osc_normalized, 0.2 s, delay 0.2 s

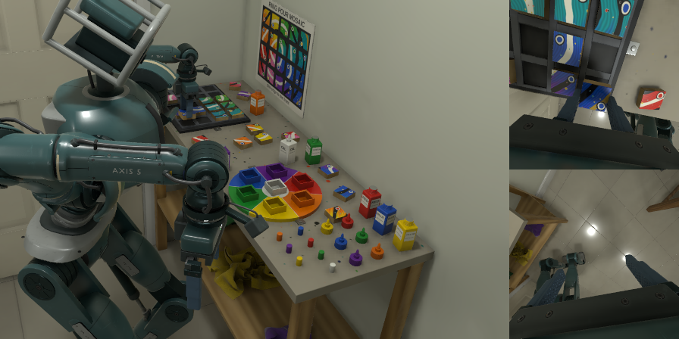R 361 -411 300, 0 0 -100, 0 -100 0, 110. L 38 622 63, -1 1 -100, 59 -81 -1, 47. Base. Camera 513 -1056 923, -11 84 -53, 98 17 7

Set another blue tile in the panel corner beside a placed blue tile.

[0.000, 0.000, 0.000, 0.000, 0.000, 0.000, -1.00, 0.006, 0.006, -0.038, 0.000, 0.000, 0.000, 0.29, 0.000, 0.000, 0.000]
